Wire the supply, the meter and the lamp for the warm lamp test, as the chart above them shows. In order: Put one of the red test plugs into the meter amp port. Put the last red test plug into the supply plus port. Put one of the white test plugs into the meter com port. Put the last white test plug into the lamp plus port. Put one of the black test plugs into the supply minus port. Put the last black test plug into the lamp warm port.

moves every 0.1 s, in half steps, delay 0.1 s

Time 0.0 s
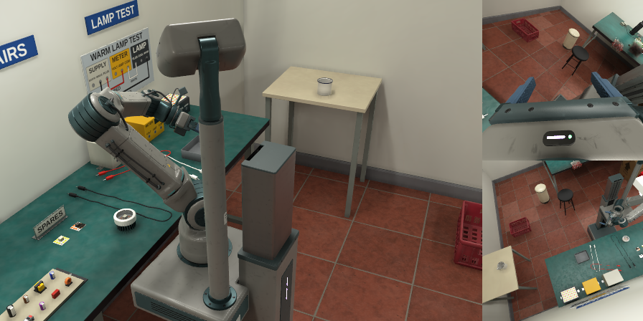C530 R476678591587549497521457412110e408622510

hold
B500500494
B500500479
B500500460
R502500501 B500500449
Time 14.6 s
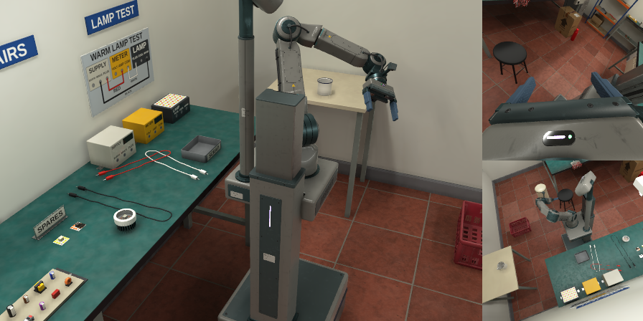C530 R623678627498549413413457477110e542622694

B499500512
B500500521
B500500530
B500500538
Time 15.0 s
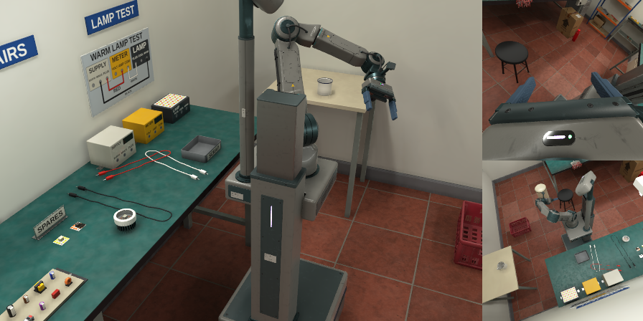C530 R623678629501549413413457475110e540622693

R499500502 B500500544
B500500550
B500500556
B500500563
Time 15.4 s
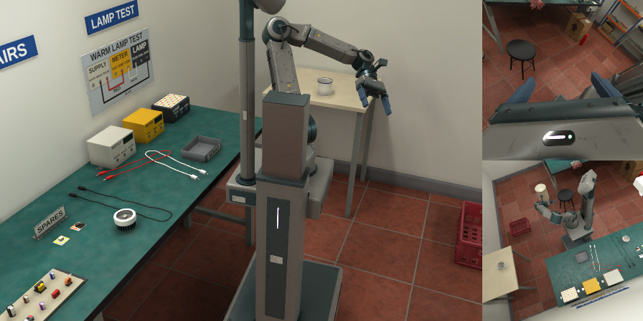C530 R621678639512549414417457464110e530622692

B500500568
B500500573
B500500577
B500500581
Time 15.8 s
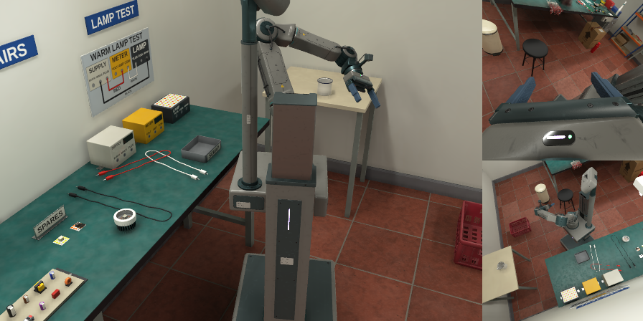C530 R616678653528549418425457449110e517622688

B500500584
B500500586
B500500587
R499500502 B500500588
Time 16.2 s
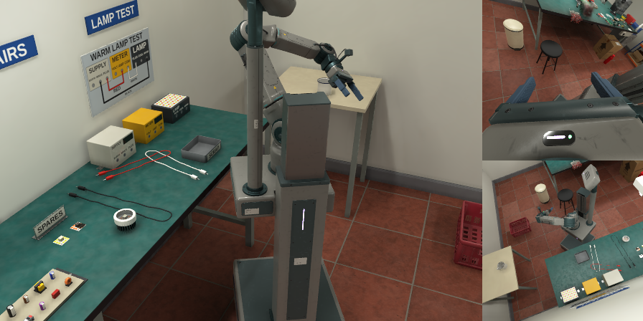C530 R606678669547549427440457433110e501622680

B500500588
B500500588
B500500586
B500500583
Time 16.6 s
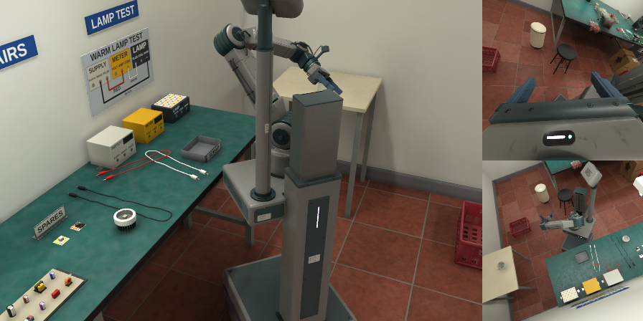C530 R591678683564549441458457420110e487622667

B500500579
B500500576
B500500572
R503500499 B500500567
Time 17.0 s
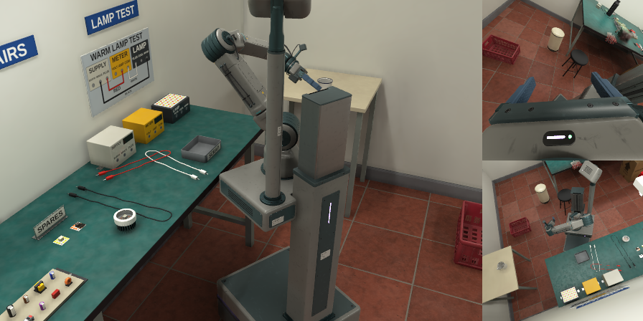C530 R575678692576549457478457412110e478622652

B500500560
B500500554
B500500547
B500500541
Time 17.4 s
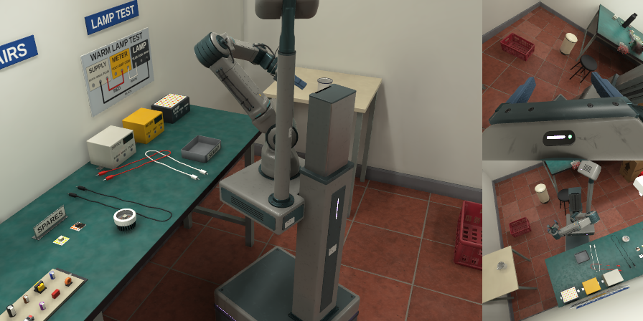C530 R562678697582549472494457410110e473622640

B500500533
B500500526
B500500518
R502500501 B500500510
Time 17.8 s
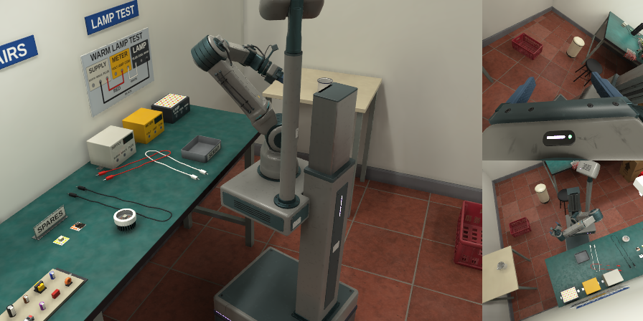C530 R553678698585549480504457410110e472622632

hold
hold
hold
B500500500
R499500502
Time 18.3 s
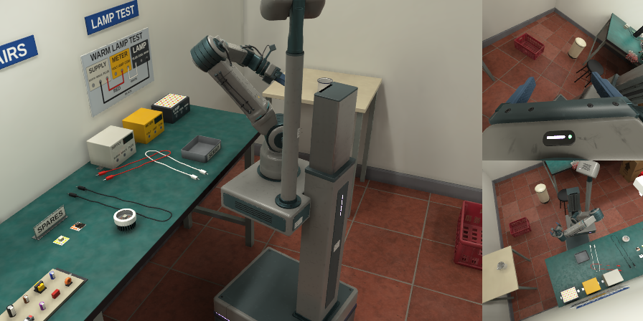C530 R552678698585549482505457410110e471622631

R496504505503498503500
R489508510508496506500
R481514514511496509500
R472518519514494513500
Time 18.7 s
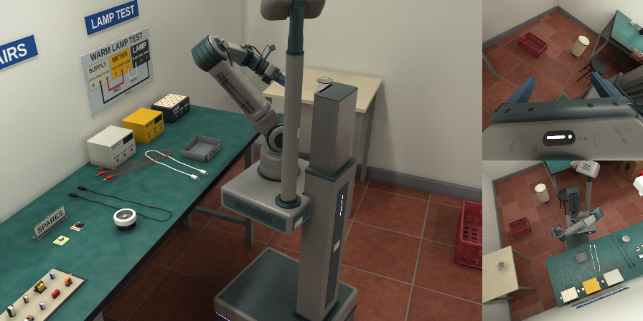C530 R551679699584552484508460409110e472622630

R465522526519492517500
R456524531524490521500e530476476
R445526533526490526500e540472474
R432528536528492532500e542472473
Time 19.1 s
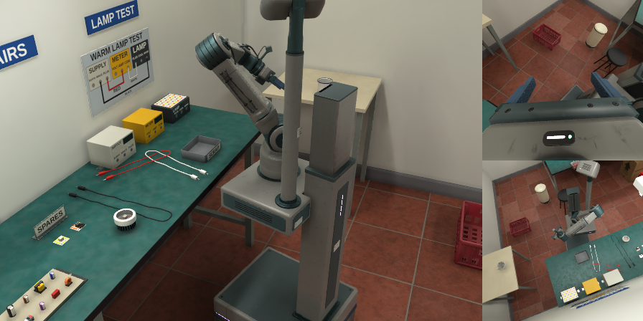C530 R542684705577564499518476405110e476619626

R421530538528492536500e543474475
R407528538530492541500e550472476
R395526535530494546500e556470476
R382520532530496552500e563470481
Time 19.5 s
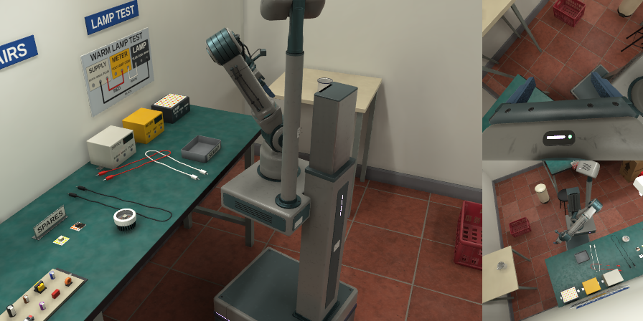C530 R525690713557580518526503404110e485613621

R369516526527498558500e567470485
R359508520523502562500e570470493
R349502511520506565500e574472501
R342492504514508569500e576474511
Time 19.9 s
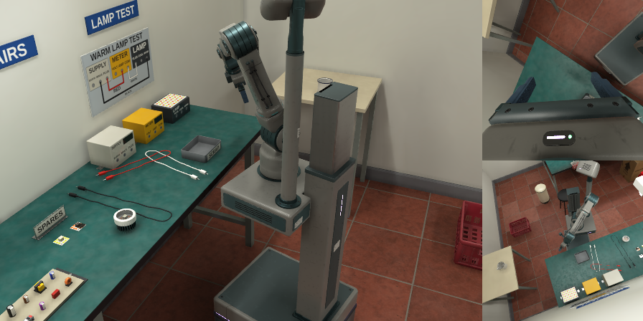C530 R497693719521591535519531407110e498607617

R336484490508512573500e576476520
R336476482500516576500e576478531
R338470472493520577500e572482540
R341464464483522575500e567486551
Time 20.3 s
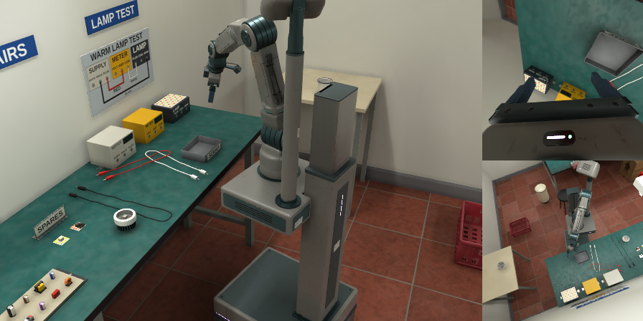C530 R463689717476589540490538408110e513602621

R350460455475524574500e560490563
R358460450465528570500e552496572
R367464445456530566500e538500579
R374470444450532561500e525508585
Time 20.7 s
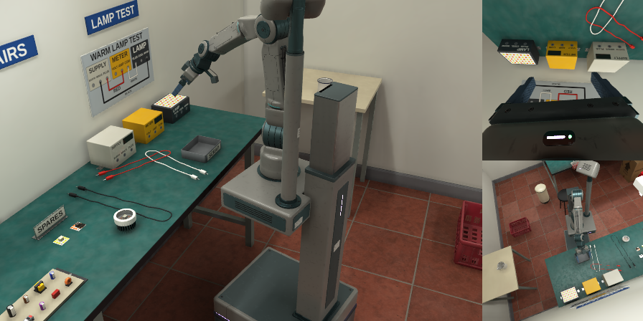C530 R433681707441574532459507409110e525600632

R384476441443534556500e514512589
R394486439438534547500
R402496445437538540500
R407504458444542535500
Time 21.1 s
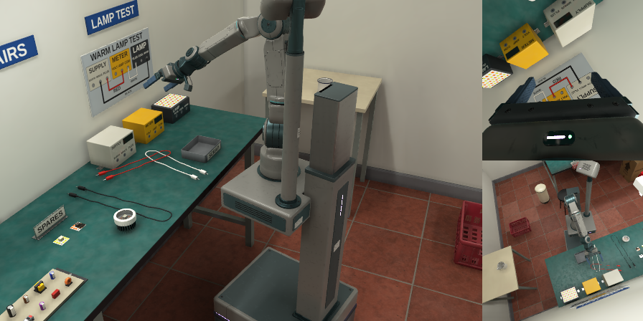C530 R409677695422558523445454430110e527602649

R420508474453546528500e462534588
R436514488465550522500e455536579
R453522497472550514500e449538567
R464532493473548508500e442540558
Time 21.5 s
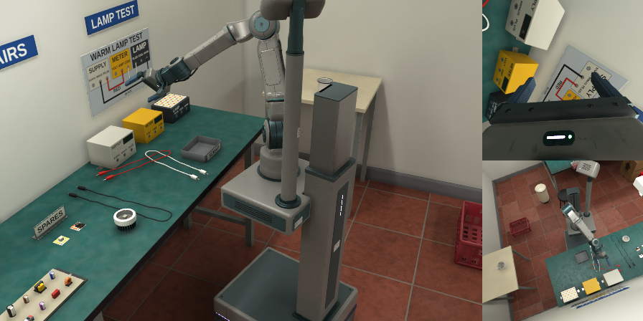C530 R393680691421551533440426469110e519609666

R469546487469548502500e433546554
R469562476461546499500e425554553
R462572466452540495500e421562551
R456576459447532492500e426566546
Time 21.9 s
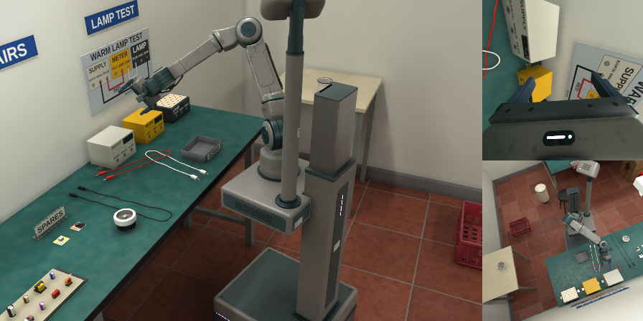C530 R386691687433560544437423510110e506618678

R454576454445526491500e431568540
R457574449445522491500e436568533
R461572444447520490500e438568528
R464570441450518489500e441566520
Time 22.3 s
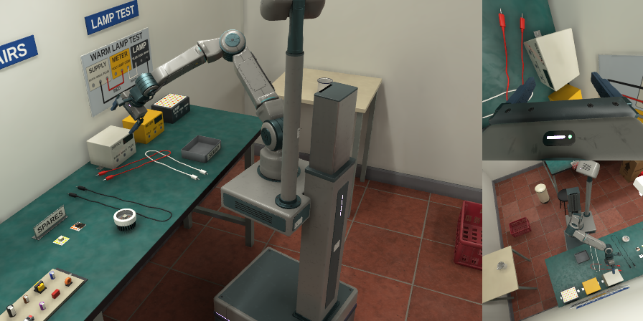C530 R377707677444579527439439550110e491632686

R470568439455516487500
R474566439458514486500
R480560441462514486500
R483554445465512485500
